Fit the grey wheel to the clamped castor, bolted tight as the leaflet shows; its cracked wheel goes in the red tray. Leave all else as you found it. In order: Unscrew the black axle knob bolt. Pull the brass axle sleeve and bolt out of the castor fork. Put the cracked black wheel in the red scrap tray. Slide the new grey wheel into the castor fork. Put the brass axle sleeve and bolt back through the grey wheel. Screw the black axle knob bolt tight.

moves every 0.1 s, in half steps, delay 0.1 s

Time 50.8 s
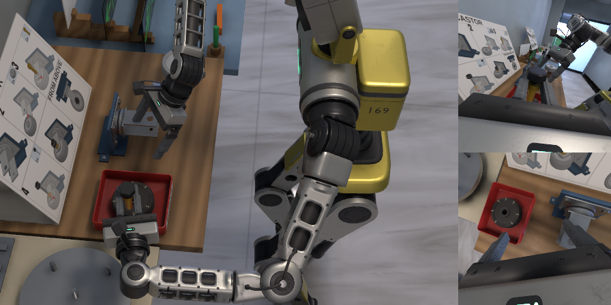C555 R460867518455586477455500589110e491799599 L454850470484500599599500516023e535854419

R530504606501514498500
R528502607500514500500
R526506609501512498500
R524508609503512499500e551502589
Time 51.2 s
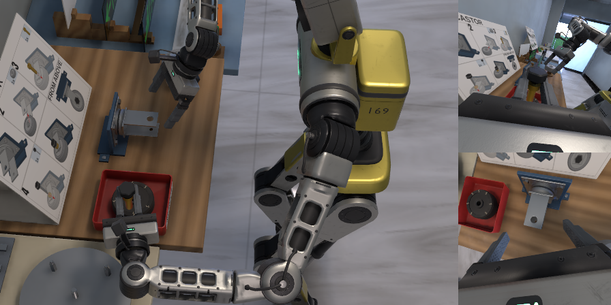C555 R467867541453586481464501593110e497797620 L454850470484500599599500516023e535855419

R522508608503512499500e560504587
R519512609501512498500e570514590
R515512608500512500500e580522586
R515512608500514500500e590526581
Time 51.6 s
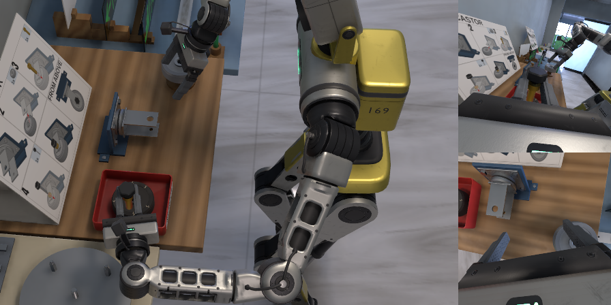C555 R472869565452587486473500596110e511799640 L454850470484500599599500516023e535854419

R515512601501512498500e592528571
R511508560501506498500
R504502519
hold
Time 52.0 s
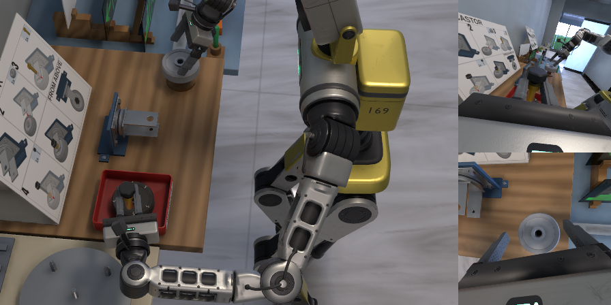C555 R475871585451587490480501598110e529805655 L454850470484500599599500516023e535855419

hold
hold
hold
R499532502
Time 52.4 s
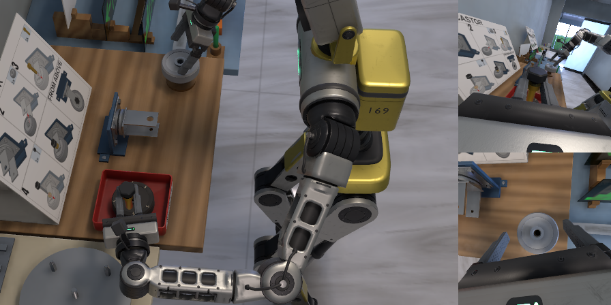C555 R475871585451587490480500598110e529805655 L454850470484500599599500516023e535855419

R498562503
R501564503
R502548501e491530499
R501526498e494522498
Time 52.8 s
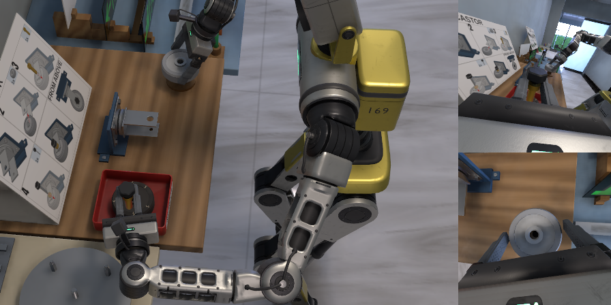C555 R475882586451587490480500598110e526809654 L454850470484500599599500516023e535855419

R500508500e498510499
hold
hold
R500500500500500500460
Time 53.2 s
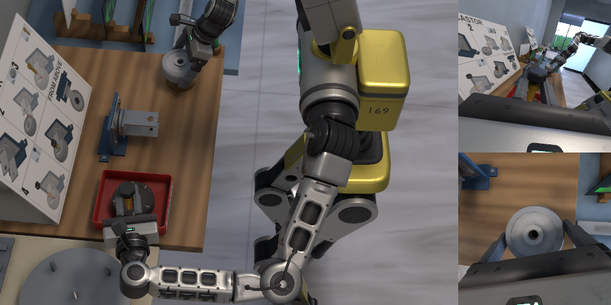C555 R475885585451587490480500598110e526812654 L454850470484500599599500516023e535855419

hold
hold
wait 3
R503486488
R507476468
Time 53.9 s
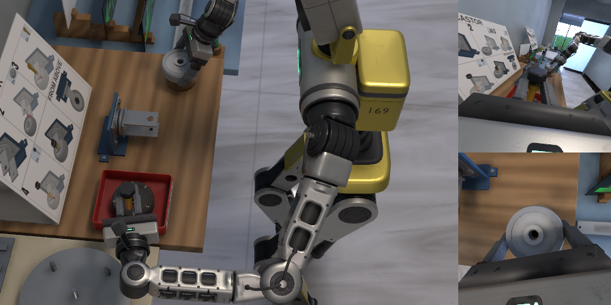C555 R475885585451587490480500598099e526812654 L454850470484500599599500516023e535855419

R510480437
R517492413
R520498401e407494417
R520498401e413498404
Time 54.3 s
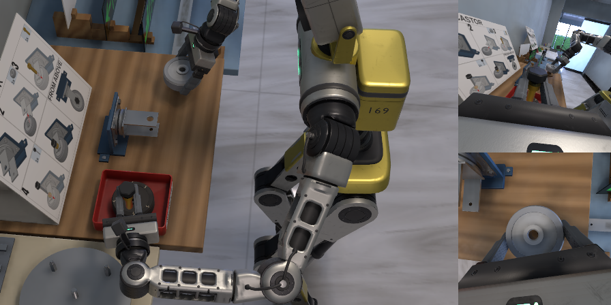C555 R477881573451587491481500598099e514811646 L454850470484500599599500516023e535855419

R515500405e425504403
R511502411e440510405
R502502417e453510411
R497506424e464510421
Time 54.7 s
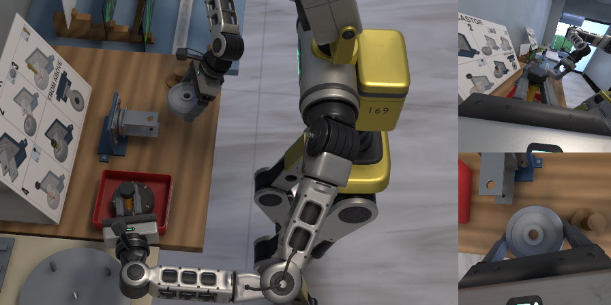C555 R480882552451587491481500598099e497811625 L454850470484500599599500516023e535855419

R493506428e472512426
R491506434e479514434
R495504461e489506462
R499498487
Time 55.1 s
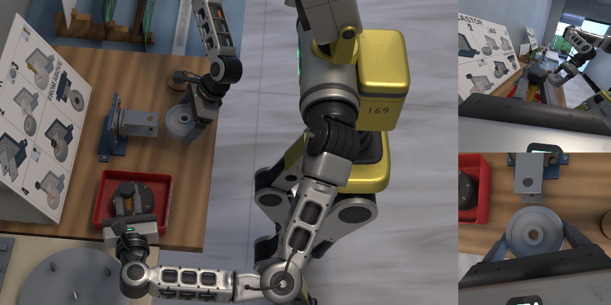C555 R479883536451587491481500598099e490814608 L454850470484500599599500516023e535855419

hold
hold
hold
R479498503
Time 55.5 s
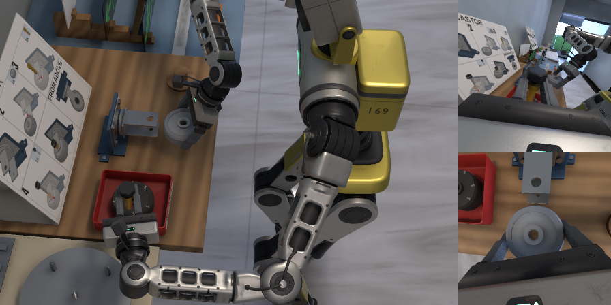C555 R479883534451587490481500598099e490814606 L454850470484500599599500516023e535855419

R456498505
R452498504
R460498502
R472496503
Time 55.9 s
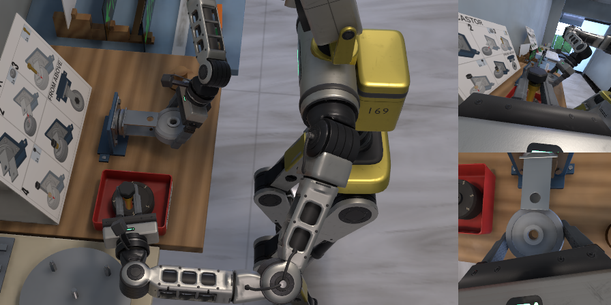C555 R471883535452587490480500598099e490814608 L454850470484500599599500516023e535855419

R482498502
R490500501
R496502499
R497502501
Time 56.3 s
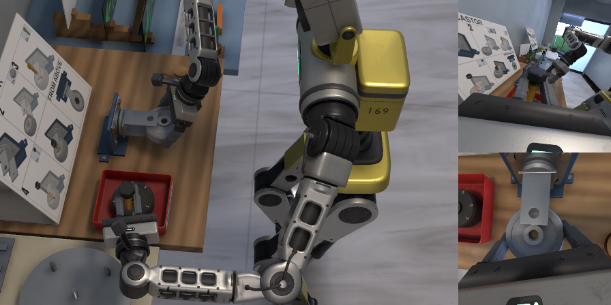C555 R467883535451587490480500598099e491814609 L454850470484500599599500516023e535855419

R500502500
R497502501
R494504501
hold
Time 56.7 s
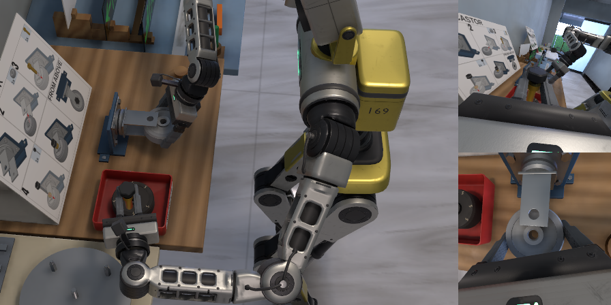C555 R466884535451587490480500598099e491814609 L454850470484500599599500516023e535855419

hold
hold
R484502502e500494500
R470502502e500494500
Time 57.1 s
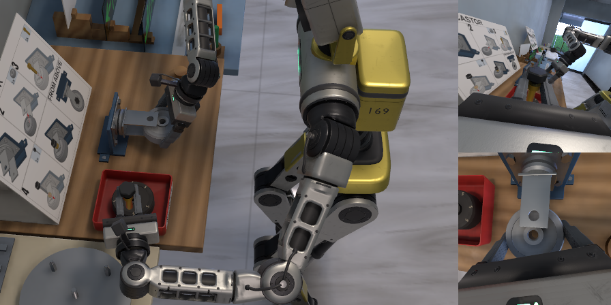C555 R465884535451587490480500598099e491814609 L454850470484500599599500516023e535855419

R465500503e501498503
R469500503
R479500503
hold
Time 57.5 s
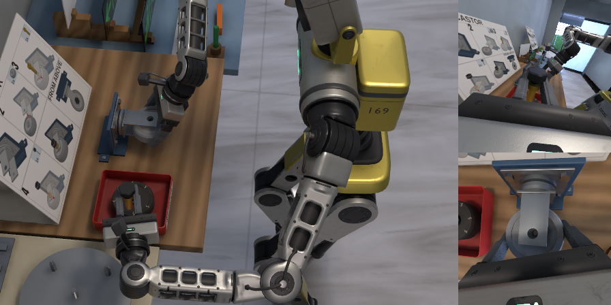C555 R458884535451587490480500598099e491814609 L454850470484500599599500516023e535855419

hold
hold
R500500500500502500511
hold
hold
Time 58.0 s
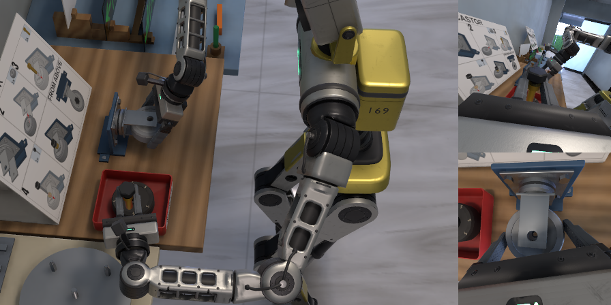C555 R458884536451587491481500598110e491814609 L454850470484500599599500516023e535855419

hold
R500480500
R500446500
R502420504e508452513 L502500523500502500500
R506412513e515446522 L507502565500506500500
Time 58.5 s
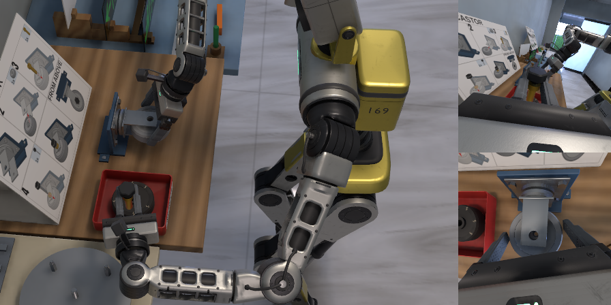C555 R458878536451587490481500598110e491811610 L454850470484500599599500516023e535855419

R509428537e522460543 L509504595500508500500
R515458568e533476570 L511506603500508500500
R521480591e544490586 L511504603500508500500
R526490601e556498597 L510504600501508498500
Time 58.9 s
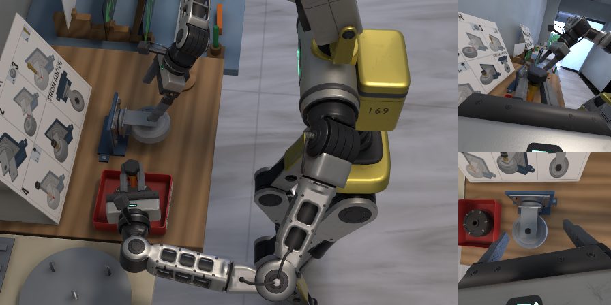C555 R460863544451587490481500598110e496802619 L456851488490500599599500510023e532858423

R525492603e566506596 L510502600500508500500
R525494603e577508594 L510504600500508500500
R521496581 L510504600500508500500
R511498538 L510504600500508500500
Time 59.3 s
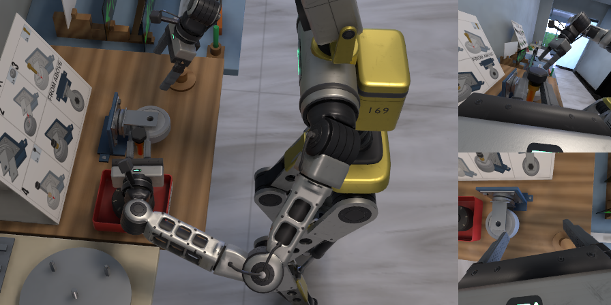C555 R466861567451587490481500598110e511803641 L458852510496500600600500504023e527863430

L509506595500508500500
L509510585500506500500
L507516572500504500500
L505522554
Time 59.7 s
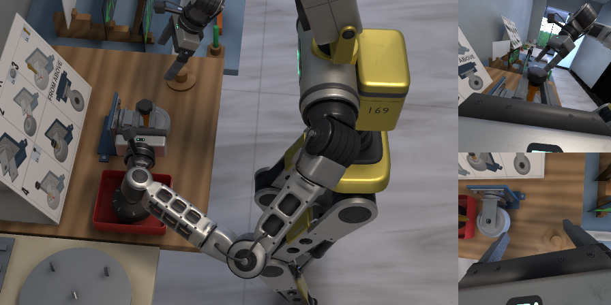C555 R467861571451587490481500598110e515803645 L460853532502500600600500498023e520867440

L501520532
L501510513
hold
hold
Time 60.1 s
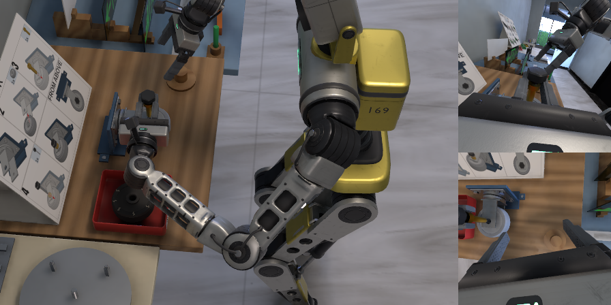C555 R467861571451587491481500598110e515803645 L461857540503500600600500497023e518869445

hold
L498506499
L498512499
L498514499
L500514500
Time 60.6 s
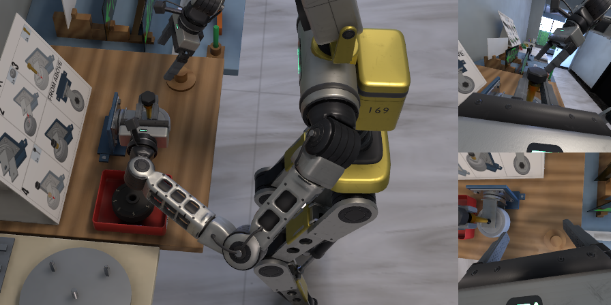C555 R467861571451587491481500598110e515803645 L460859540503500600600500497023e519869445

L500516500
L500518500
L498512499
L498504499
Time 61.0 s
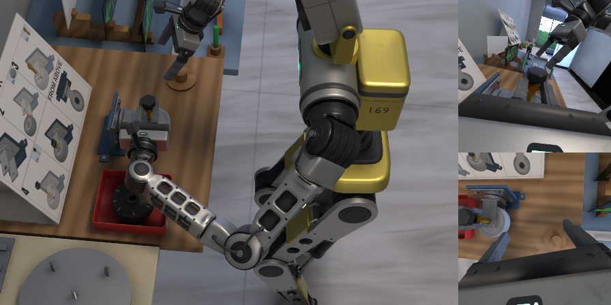C555 R467861571451587491481500598110e515803645 L461862540503500600600500497023e519871446

hold
hold
R501500496500462500500e524502521 L498520499
R504500491500424500500 L498538499
R504500491499414502500e541512532 L498540499
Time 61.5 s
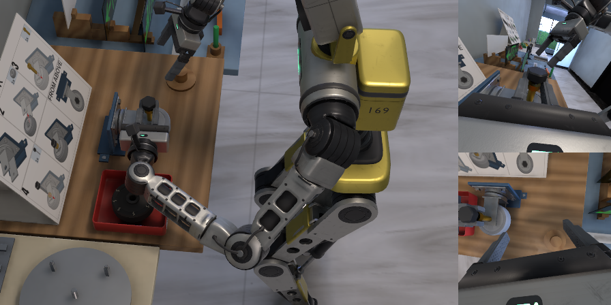C555 R467861571453587485470500595110e517804646 L461864539503500600600500497023e520871447

R506500492499418502500e531510523 L498528499
R504500493499424502500 L498522499
R503500495499452502500
L498504499
